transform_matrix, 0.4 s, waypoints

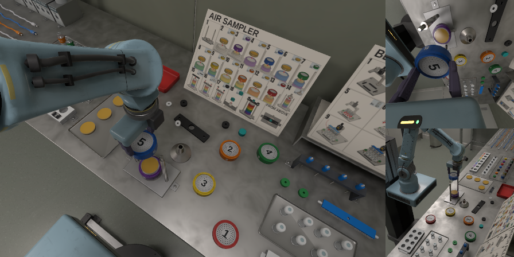R 449 92 229, 0 0 -100, 100 0 0, 62. Base. Camera 285 -125 664, 45 26 -86, 55 -83 4
matrix: 0.004 1.000 0.003 0.449 1.000 -0.004 -0.002 0.092 -0.002 0.003 -1.000 0.229; gripper: 0.062
base: 0.000 0.000 0.000

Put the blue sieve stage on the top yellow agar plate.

matrix: 0.000 1.000 0.004 0.451 1.000 0.000 -0.001 0.096 -0.001 0.004 -1.000 0.134; gripper: 0.056
